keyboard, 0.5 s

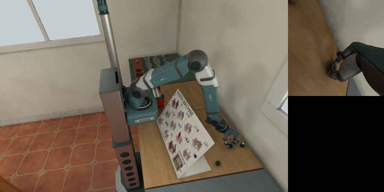R 460 849 547, 7 92 -38, 98 0 17, 10, tips 15 28 124, 15 62 125, 6 44 73. Base. Camera 865, -5 62 78, 100 8 0

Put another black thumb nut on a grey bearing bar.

> r9 x10 thumb 1 7 -2 index 1 -6 -2 middle 0 0 -4
